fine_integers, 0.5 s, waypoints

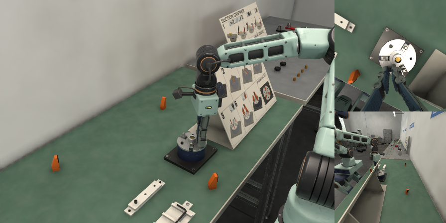R 413 -105 936, 0 1 -100, 73 -69 0, 8. Base. Camera -5 614 1573, 51 -67 -54, -79 -61 0
41257,-10514,93560,-28800,-12413,-109,807,0,0,0

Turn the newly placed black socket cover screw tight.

41142,-10458,93452,-30911,5238,10,23,7,-7,0
